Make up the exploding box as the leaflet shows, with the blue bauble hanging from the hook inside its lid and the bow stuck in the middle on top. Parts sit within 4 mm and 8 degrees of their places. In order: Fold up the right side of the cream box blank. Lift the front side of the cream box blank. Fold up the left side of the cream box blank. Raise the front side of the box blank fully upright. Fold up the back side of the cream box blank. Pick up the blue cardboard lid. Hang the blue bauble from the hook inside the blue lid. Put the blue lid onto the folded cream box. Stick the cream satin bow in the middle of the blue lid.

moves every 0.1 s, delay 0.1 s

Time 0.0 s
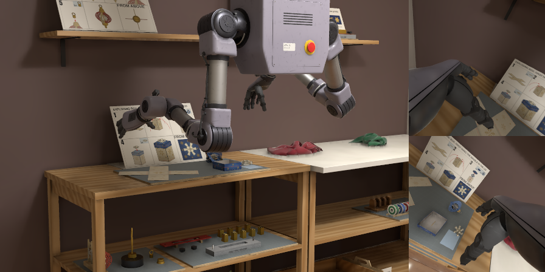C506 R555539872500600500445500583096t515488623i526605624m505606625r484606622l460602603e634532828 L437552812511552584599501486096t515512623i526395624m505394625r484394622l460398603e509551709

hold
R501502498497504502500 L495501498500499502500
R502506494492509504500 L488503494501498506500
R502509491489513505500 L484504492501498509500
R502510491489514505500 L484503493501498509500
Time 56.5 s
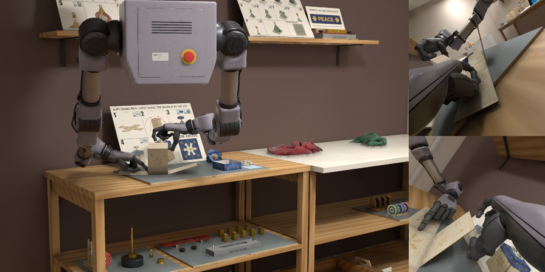C506 R457578869443582507419442510029t515516609i524577610m505543575r489540566l473538559e522548790 L429607843540592506409540487000t532421593i526390621m505460564r489462559l473464555e399541771

R509501501 Lt500506506
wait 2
Li499512504
Li499513504
R503500498500500499500 Lt500505507
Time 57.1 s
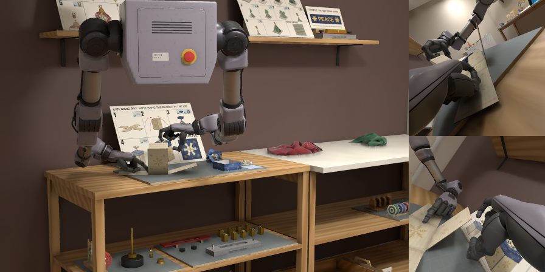C506 R461579870443582507419442510029t515516609i524577610m505543575r489540566l473538559e526547791 L429608844540592505409540487000t532421592i526390621m505460564r489462559l473464555e399541771

R519497490499501493500 Li499512504
R537495481498502487500
R544499475498502485500 Lt500506506
R543506472498501486500 Lt500506506
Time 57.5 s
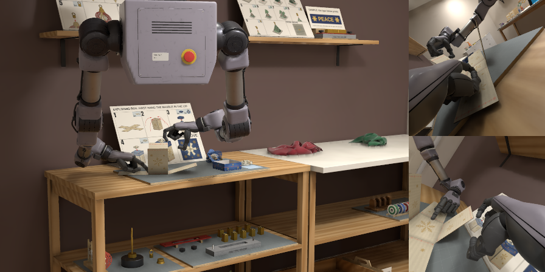C506 R470578866451587507414451512029t515516609i524577610m505543575r489540566l473538559e533549787 L429608844540591506409540487000t532421593i526390621m505460564r489462559l473464555e399541771

R538515471498500488500
R534523472498500490500
R525534474498500492500
R516540478498500494500 Lt500507506
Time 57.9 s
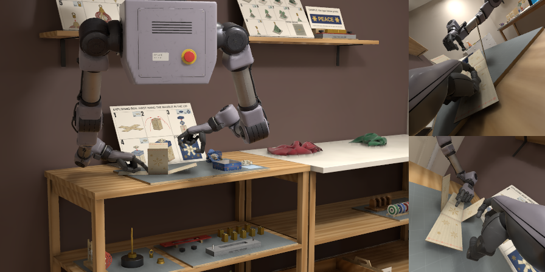C506 R487584854469595506406468514029t515516609i524577610m505543575r489540566l473538559e547551776 L429607844540591506410541487000t533421593i526390621m505460564r489462559l473464555e399541771

R507534486
R500524494 Lt500507507
R492514497
R486507498 Lt500506507
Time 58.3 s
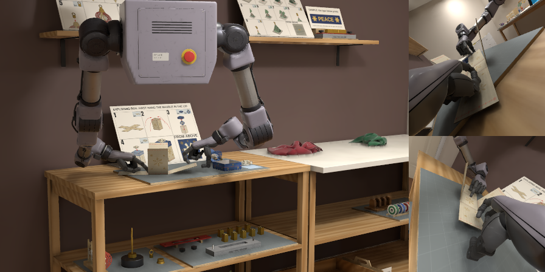C506 R491598847474596504405473514029t515516609i524577610m505543575r489540566l473538559e548552770 L429607844540591506410540487000t532421593i526390621m505460564r489462559l473464555e399541771

R484504499500500499500
R484503498
R490502498
R497500499
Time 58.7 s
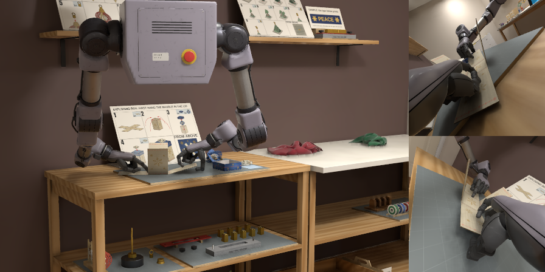C506 R485600847474597504404474514029t515516609i524577610m505543575r489540566l473538559e543554770 L429607844540591506409540487000t533421593i526390621m505460564r489462559l473464555e399541771

hold
hold
hold
R495485499500500502500
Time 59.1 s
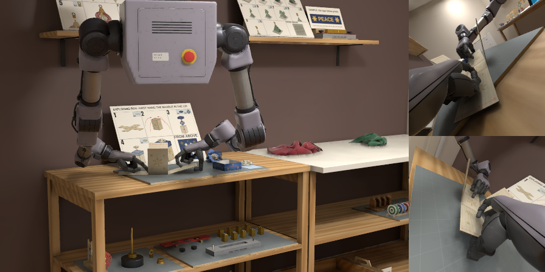C506 R484600847474597504404474514029t515516609i524577610m505543575r489540566l473538559e542554770 L429607844540591506409540487000t532421593i526390621m505460564r489462559l473464555e399541771

R489469498500500504500
R485465498501500505500
R483470498501500505500
R481475498501500506500
